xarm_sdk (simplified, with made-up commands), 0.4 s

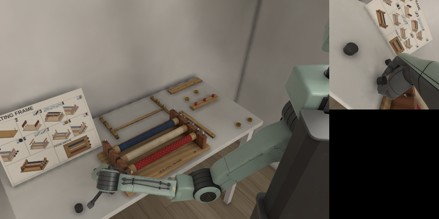R 105 647 850, 24 -24 -94, 70 71 0, 12, tips 20 34 148, 21 78 150, 8 53 85, -13 49 75. Base. Camera -602 395 1871, 77 4 -63, 8 -100 4
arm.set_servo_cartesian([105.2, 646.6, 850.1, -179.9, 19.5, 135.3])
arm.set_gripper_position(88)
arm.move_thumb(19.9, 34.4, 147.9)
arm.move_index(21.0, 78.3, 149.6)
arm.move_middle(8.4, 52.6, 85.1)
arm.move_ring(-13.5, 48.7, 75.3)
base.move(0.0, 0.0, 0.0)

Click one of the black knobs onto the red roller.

arm.set_servo_cartesian([125.3, 632.1, 924.9, -179.2, 10.6, 134.6])
arm.set_gripper_position(2)
arm.move_thumb(20.7, 51.0, 143.2)
arm.move_index(22.8, 61.5, 144.7)
arm.move_middle(8.3, 52.7, 78.4)
arm.move_ring(-13.5, 49.7, 70.4)
